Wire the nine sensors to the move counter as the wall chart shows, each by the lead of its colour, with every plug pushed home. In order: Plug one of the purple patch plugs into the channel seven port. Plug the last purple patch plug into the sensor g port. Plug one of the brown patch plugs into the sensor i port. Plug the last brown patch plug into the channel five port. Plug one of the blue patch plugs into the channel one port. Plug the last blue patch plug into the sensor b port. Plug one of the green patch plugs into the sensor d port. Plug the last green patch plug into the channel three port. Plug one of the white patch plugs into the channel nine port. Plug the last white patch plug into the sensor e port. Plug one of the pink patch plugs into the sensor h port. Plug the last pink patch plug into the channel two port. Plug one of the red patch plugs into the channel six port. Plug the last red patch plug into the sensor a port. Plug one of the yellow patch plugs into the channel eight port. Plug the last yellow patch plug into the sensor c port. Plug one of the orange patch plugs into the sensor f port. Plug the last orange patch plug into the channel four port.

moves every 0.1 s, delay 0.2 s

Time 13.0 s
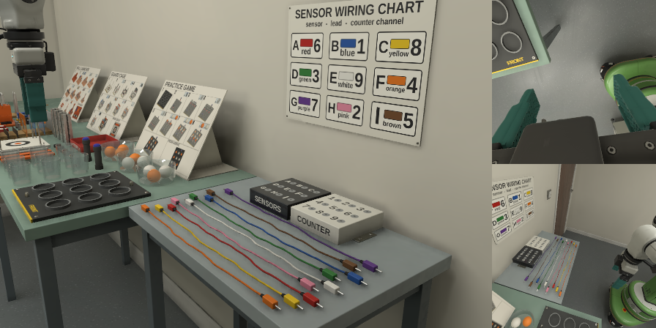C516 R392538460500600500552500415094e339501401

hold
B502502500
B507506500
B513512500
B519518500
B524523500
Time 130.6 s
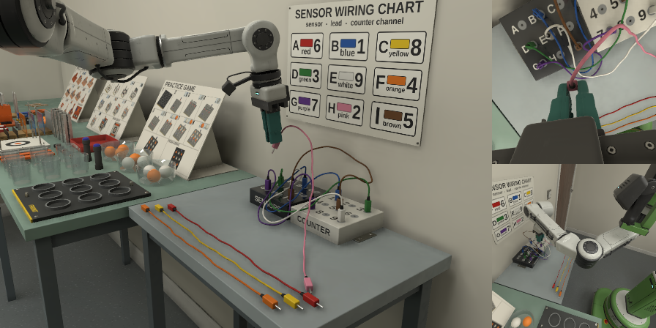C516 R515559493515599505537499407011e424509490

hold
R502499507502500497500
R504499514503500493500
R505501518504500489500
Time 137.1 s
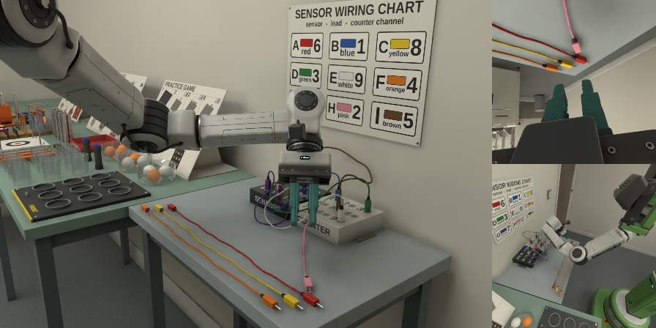C516 R522585418497566425600500496021e442552463

R500521492
R500514497
R500506499500500500500
hold
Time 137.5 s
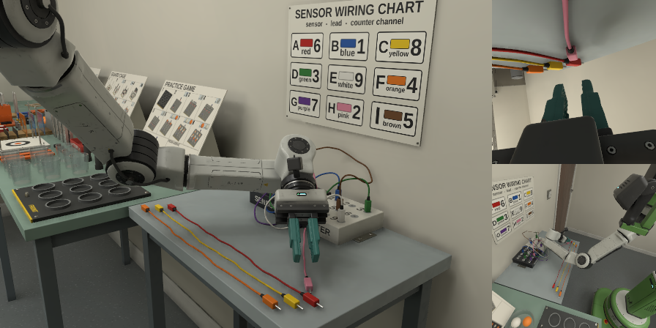C516 R523594414501554416600500501021e440559456

hold
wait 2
R501506500500500500497
R503512499500501500507
R502515499
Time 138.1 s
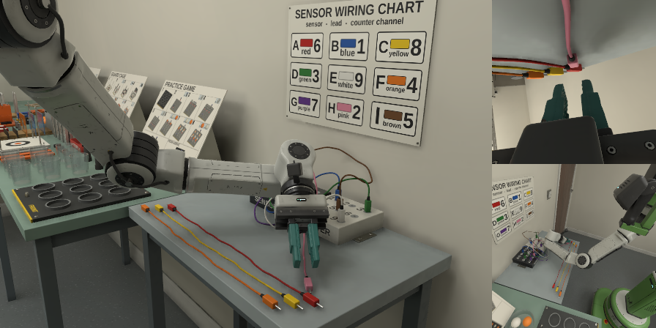C516 R523594414501554416600500501021e440559456

R501514500
R500511500
R500507500
hold
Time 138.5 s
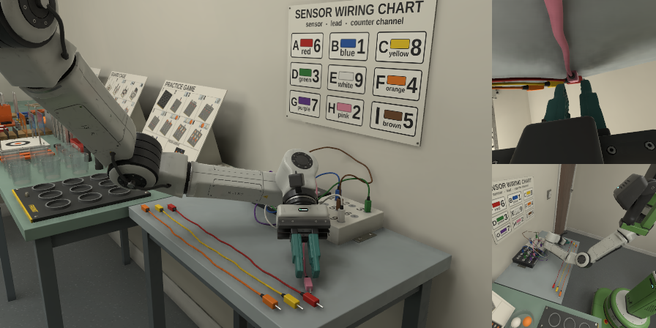C516 R523600414500554416600500500018e442560454

R500501500
R500500499501500500482
hold
R500499500500500500500
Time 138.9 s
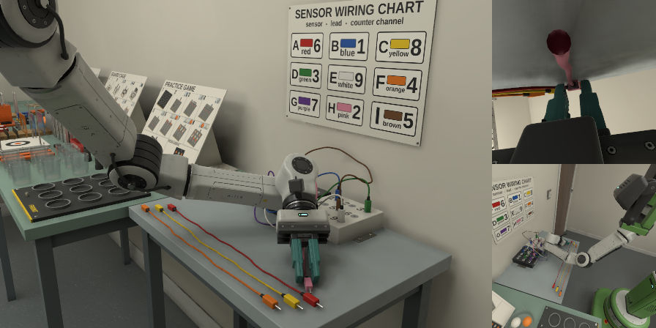C516 R523602414500554416600500500018e442560454

hold
hold
hold
hold
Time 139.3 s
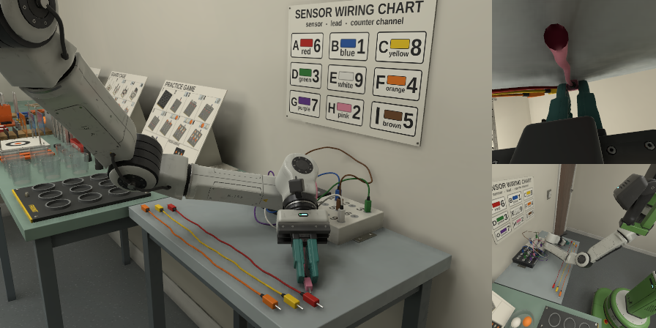C516 R523602414500554416600500500011e442560454

hold
R500491501501500500500e498496506
R501481503504500500500
R504467511512502500500
R509456520520503500500
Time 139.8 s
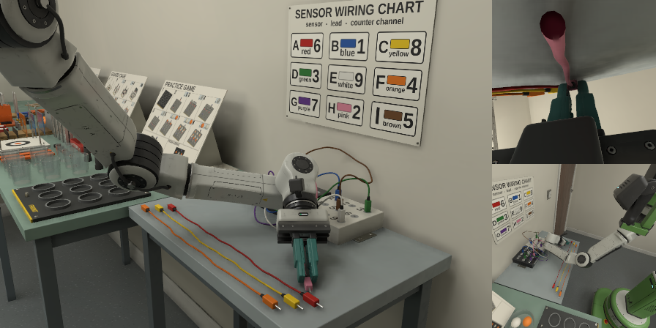C516 R524599414500556417600500500011e441558456

R513452532524503499500
R517455540525504499500e524447533
R520460547525504499500e526443529
R521464552525503499500e525445522
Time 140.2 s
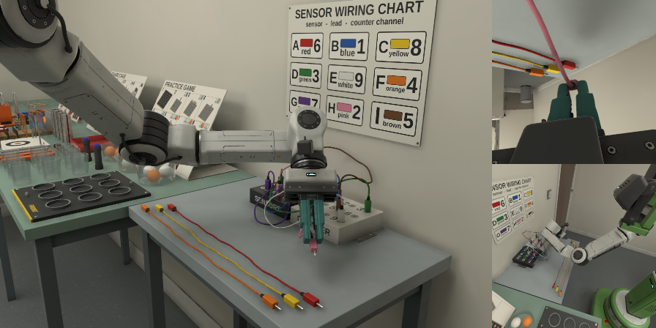C516 R528582424498577436600500497011e449541469

R522468556524503498500e523448516
R524472558525504498500e522450510
R525476560526504497500e520453506
R525480561527503497500e518456503
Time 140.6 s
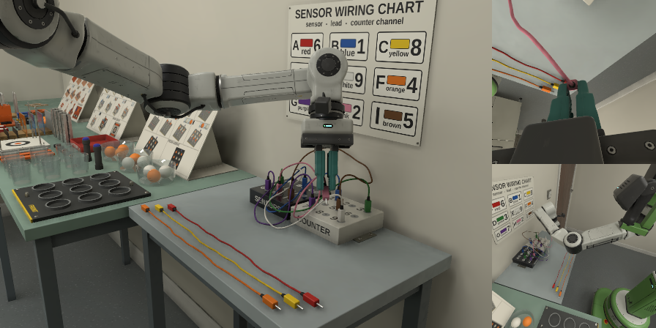C516 R537567447497595468600500491011e459519477

R522486556527503496500
R519491546525503497500
R513496532516502498500
R508499520
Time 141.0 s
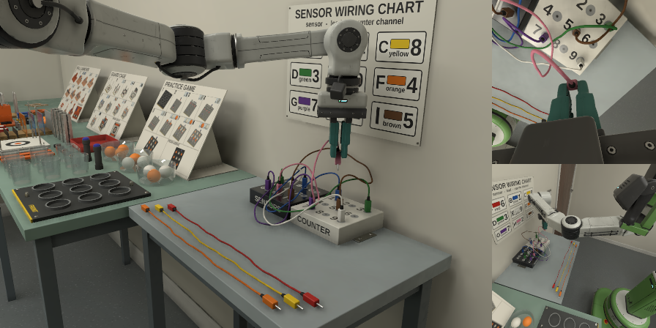C516 R547559471501600506599500486011e465503477

R503501510
hold
hold
hold
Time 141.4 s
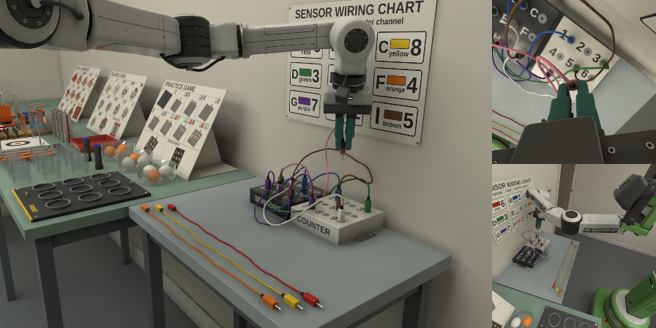C516 R550559479502599515599500485011e467502476

hold
R500500500501500500500
R505500503504500499500
R510499506507500499500
R514501507511500498500
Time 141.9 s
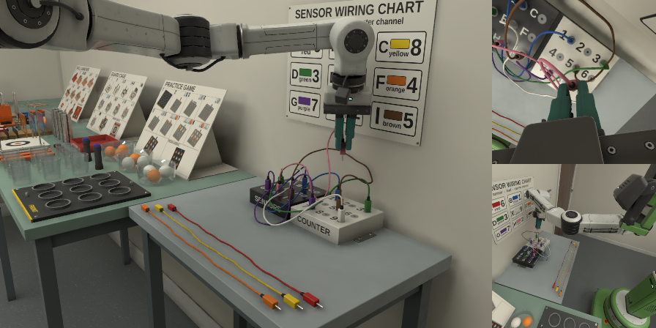C516 R550559479502599517599500485011e467502476

R515504507515501497500
R513509504517501497500
R509515502517500497500e510498493
R505522499516500498500
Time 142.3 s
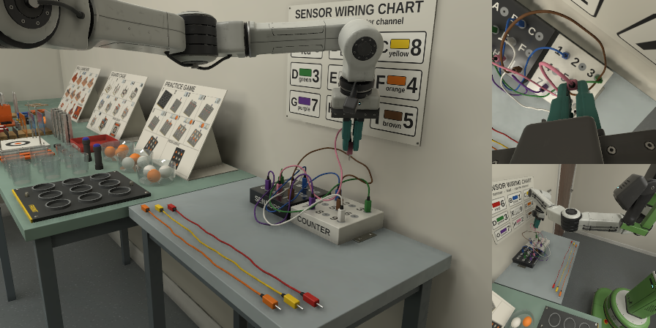C516 R557561482506593537599500485011e472501473

R503527499514500498500
R502533499508500499500
R501535500
R500529500501500500500
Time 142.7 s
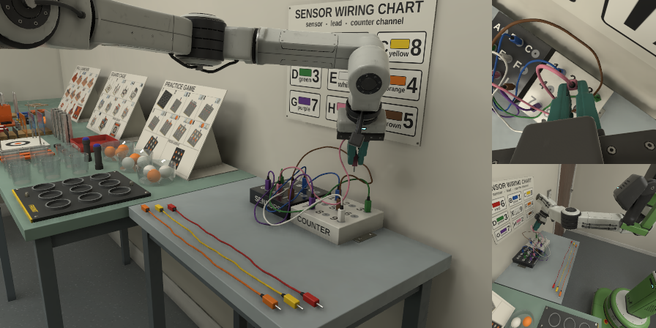C516 R559570482508584553599500485011e475505469

R500521499
R500517499
R499515500e502505497
R499513500
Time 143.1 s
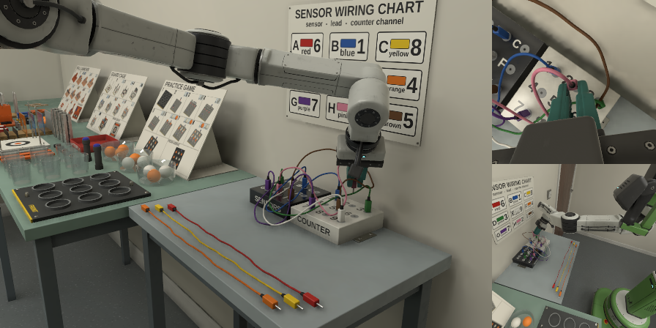C516 R559583482508584554599500485011e476511467

R500509500
R500506500
R500503500
R500503500
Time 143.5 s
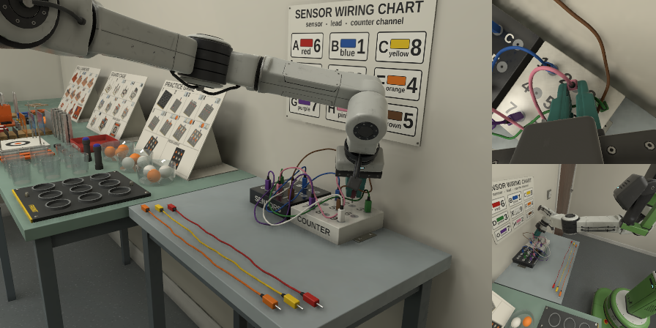C516 R559587482508584554599500485011e477512466

R500505500
R500508499
R499510499
R500512500
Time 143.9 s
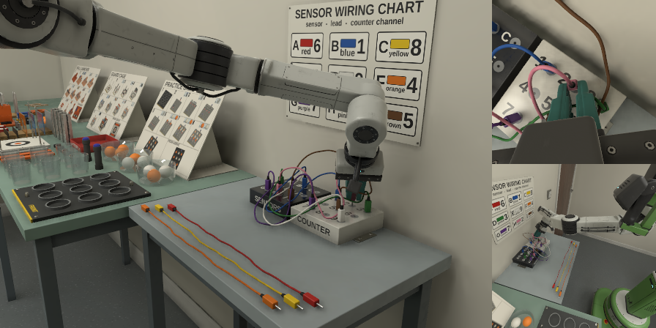C516 R559588482508584554599500485011e477513466

R500512500
R500511500
R500507500
R500502501
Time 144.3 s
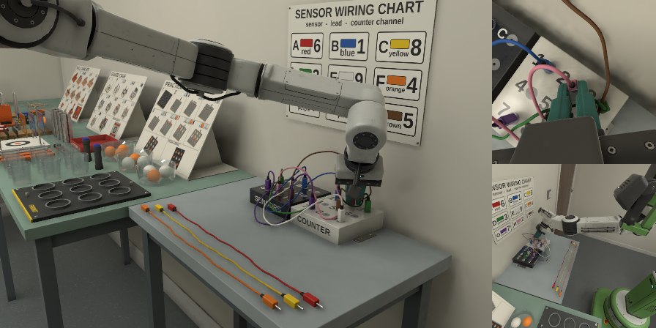C516 R559591482508583555599501485011e477515465

R500499501
R500498501
R500498500
hold
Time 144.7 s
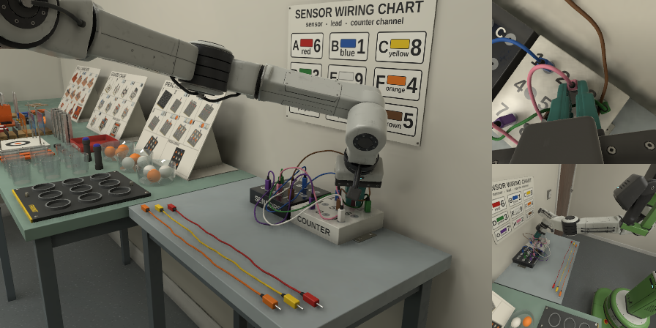C516 R559591482508584554599501485011e477515465

hold
R500498500500500500514
R500498500500500500510
hold
hold
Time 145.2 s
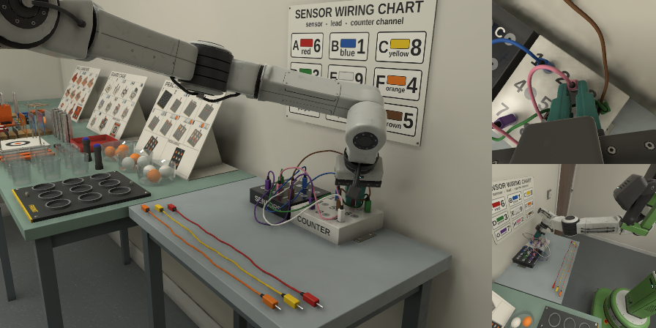C516 R559591482508584553599500485011e477515465

hold
hold
hold
hold
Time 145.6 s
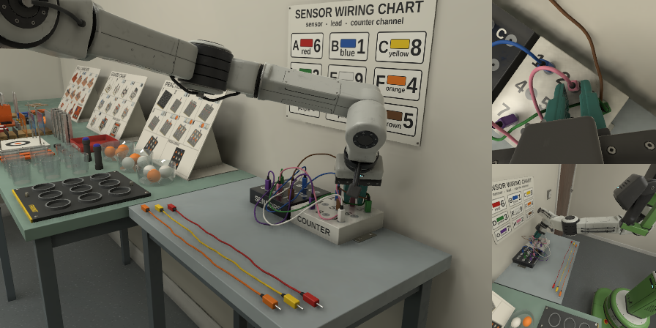C516 R559591482508584554599500485018e477514465

R499496498
R499488495
R496476487498499500500e497486507
R493465476494498500500e495481510
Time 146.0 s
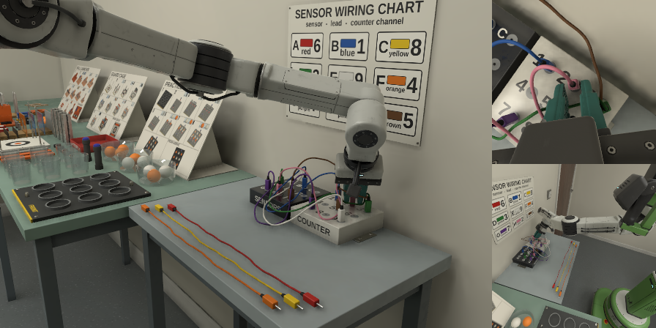C516 R558589481508584554599500485020e476514466

R488463467487496501500e493485511
R484471462477492503500e489495510
R481480457469490503500e486508509
R479487452466488502500e482519508
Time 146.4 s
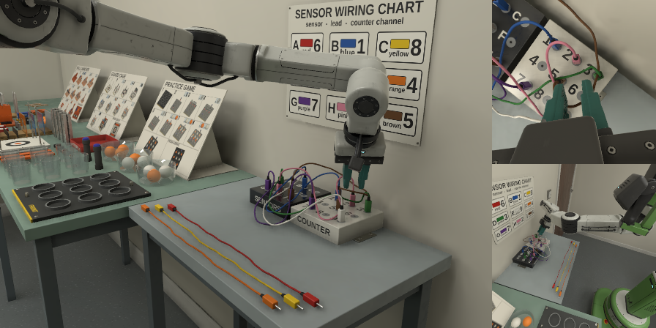C516 R553574466503595532600500493021e473508470

R476495447466487500500e477528508
R474499444467487498500e471537506
R471504442468486497500e464548502
R470509440468485496500e458556496
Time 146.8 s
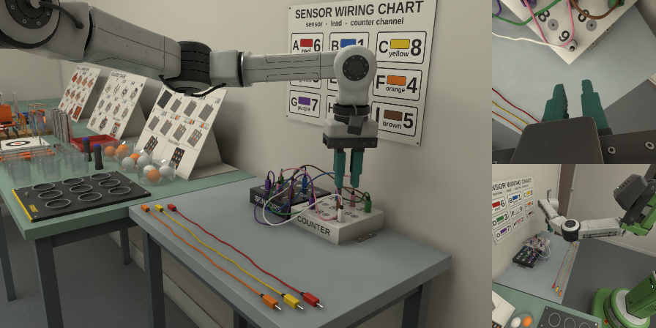C516 R543572443503599485599499511021e464519474

R471513440468484494500e450564488
R472516441469483492500e443570477
R474519446471483490500e439571464
R477521453474483489500
